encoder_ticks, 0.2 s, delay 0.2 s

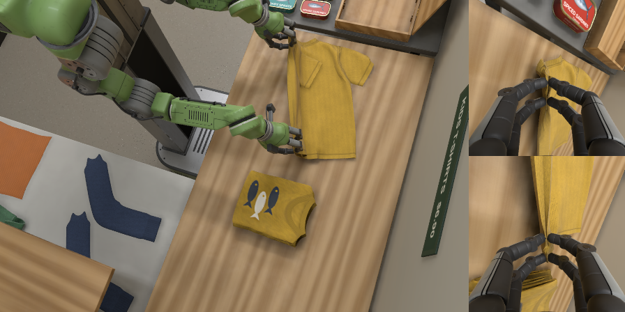R joints -2 -37 62 75 34 -86 6, 510 -144 885, 47 17 -86, 81 30 50, 1, tips 19 -8 144, 18 9 145, -18 8 144, -18 -7 144. L joints -13 -23 -4 137 131 103 -1, 385 198 888, 47 18 -87, 81 30 50, 0, tips 18 9 144, 18 -7 143, -18 -7 144, -18 8 144. Torso joints 765. Base. Camera 657 -511 2052, -25 23 -94, 93 33 -17
2026,1630,2756,2907,2438,1072,2120,1,19,-8,144,18,9,145,-18,8,144,-18,-7,144,1898,1791,2008,3609,3544,3225,2032,0,18,9,144,18,-7,143,-18,-7,144,-18,8,144,765,0,0,2048

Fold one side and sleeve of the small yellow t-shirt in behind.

2039,1591,2734,2927,2427,1098,2092,0,18,16,130,18,-28,119,-18,-26,121,-18,27,120,1851,1754,1984,3604,3554,3177,2114,0,18,-15,130,18,26,121,-18,26,120,-18,-28,119,765,0,0,2048
